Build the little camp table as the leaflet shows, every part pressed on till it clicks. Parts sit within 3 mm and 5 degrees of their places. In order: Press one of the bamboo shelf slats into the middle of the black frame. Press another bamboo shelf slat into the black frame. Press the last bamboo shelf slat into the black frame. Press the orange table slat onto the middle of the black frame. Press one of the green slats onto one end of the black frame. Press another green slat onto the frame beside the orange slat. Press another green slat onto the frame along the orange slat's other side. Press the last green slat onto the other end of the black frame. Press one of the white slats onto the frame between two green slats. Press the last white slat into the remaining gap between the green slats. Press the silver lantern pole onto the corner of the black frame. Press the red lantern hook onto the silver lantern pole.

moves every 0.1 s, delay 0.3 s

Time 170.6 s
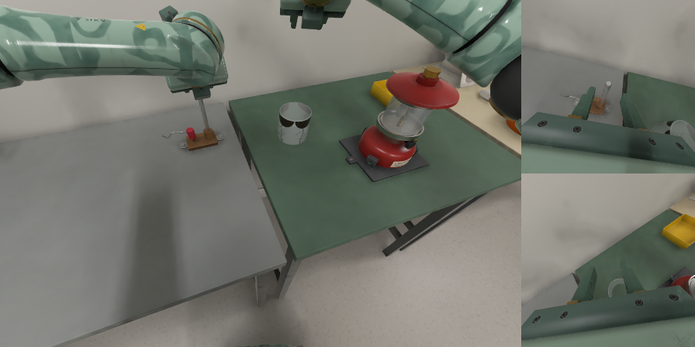C551 R520540385509562578599500488043e574529305 L459569372476565573595500532046e409521297

L497514508
L498511507
L498508505
L498504503
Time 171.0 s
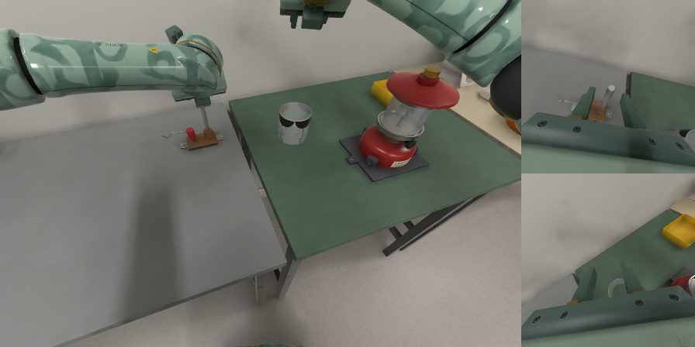C551 R520540385509562578599500488043e574529305 L457577377476564572595500532046e410527298

L499502501
hold
hold
L500499499501500500460
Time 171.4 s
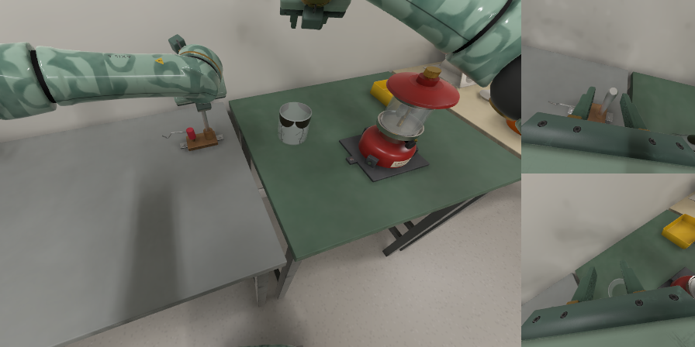C551 R520540385509562578599500488043e574529305 L456581380476564573595500532046e411530299

L500499499501500500460
L500499499500500500460
L500499499500500500487
hold
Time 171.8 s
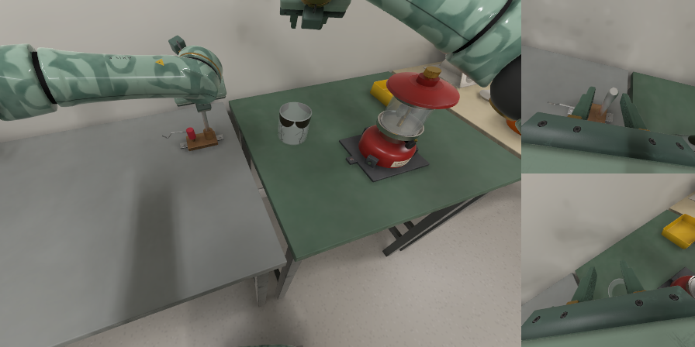C551 R520540385509562578599500488043e574529305 L456582380476564573595500532044e411530299

hold
L500493500
L500487499
L500484499
L500483499
